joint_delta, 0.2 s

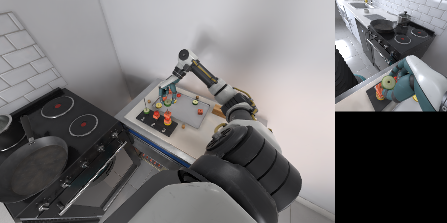R joints 18 58 95 104 -96 -25, 387 -365 212, -37 31 -87, 64 77 0, 22, tips 15 18 125, 15 67 126, 7 44 67, -10 41 59, -22 41 54. Torso joints 451. Base. Head -43 50. Camera 48 -58 688, 47 -43 -77, -68 -73 0

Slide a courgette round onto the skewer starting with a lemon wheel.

R450530547525551508485t501507499i501494499m500500500r500500500l501500500 B500500500
